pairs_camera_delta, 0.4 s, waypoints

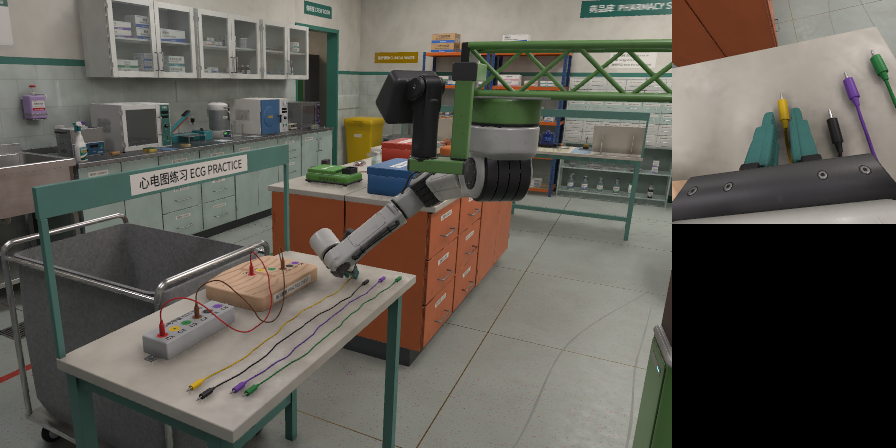R 50 159 1708, 36 45 82, 88 14 -46, 19. Base. Camera 625, 1 -96 -26

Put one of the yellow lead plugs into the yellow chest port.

position x=+1 y=+5 z=+3 rotation rx=-0.3 ry=-0.2 rz=+0.2 grip=-19 | base forward=+0 left=+0 turn_left=+0.0
